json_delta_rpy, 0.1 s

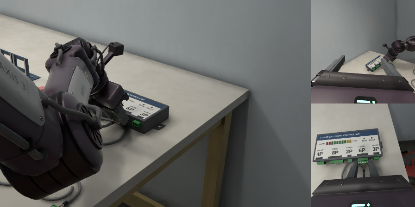R 605 125 36, 56 7 -82, 12 -99 0, 30. L 405 387 288, 91 -41 -7, -41 -84 -36, 110. Camera 73 -480 480, 66 60 -45, 69 -72 4

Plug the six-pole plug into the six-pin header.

{"right": {"position": {"x": 1.0, "y": 0.8, "z": -0.7}, "rotation": {"roll": 0.1, "pitch": 0.3, "yaw": -0.4}, "grip": 0.42}, "left": {"position": {"x": -0.3, "y": -0.1, "z": 0.2}}}
